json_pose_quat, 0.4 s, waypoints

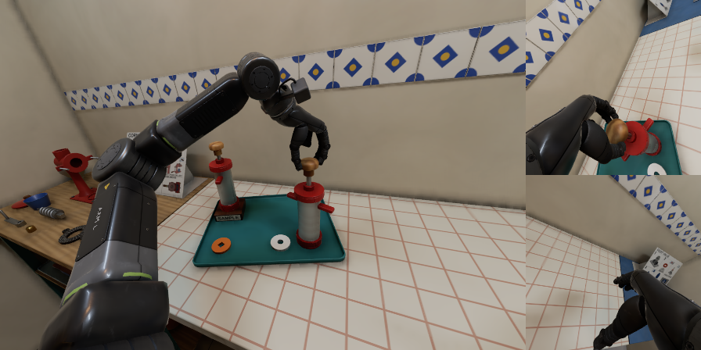R 527 -219 1140, 0 0 -100, 100 0 0, 96, tips 15 -12 123, 21 106 124, 4 106 125, -13 107 122, -28 104 102. L 496 313 1109, 0 0 -100, -96 28 0, 40, tips 15 -17 124, 24 -73 125, 6 -73 125, -10 -43 56, -22 -41 51. Head 47 21. Camera 137 68 1303, 58 68 -46, 72 -69 -11
{"right": {"position": [0.527, -0.219, 1.140], "rotation": [0.001, -0.707, -0.708, 0.002], "gripper": 0.096, "thumb": [0.015, -0.012, 0.123], "index": [0.021, 0.106, 0.124], "middle": [0.004, 0.106, 0.125], "ring": [-0.013, 0.107, 0.122], "little": [-0.028, 0.104, 0.102]}, "left": {"position": [0.496, 0.313, 1.109], "rotation": [0.001, -0.599, 0.801, 0.002], "gripper": 0.040, "thumb": [0.015, -0.017, 0.124], "index": [0.024, -0.073, 0.125], "middle": [0.006, -0.073, 0.125], "ring": [-0.010, -0.043, 0.056], "little": [-0.022, -0.041, 0.051]}, "head": [0.813, 0.369]}

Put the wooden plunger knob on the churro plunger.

{"right": {"position": [0.528, -0.219, 1.140], "rotation": [0.001, -0.706, -0.708, 0.002]}, "left": {"position": [0.496, 0.313, 1.101], "rotation": [-0.001, -0.596, 0.803, -0.003], "gripper": 0.026, "thumb": [0.016, -0.035, 0.121], "index": [0.023, -0.065, 0.124], "middle": [0.006, -0.063, 0.122], "ring": [-0.010, -0.044, 0.056], "little": [-0.021, -0.041, 0.052]}, "head": [0.805, 0.369]}
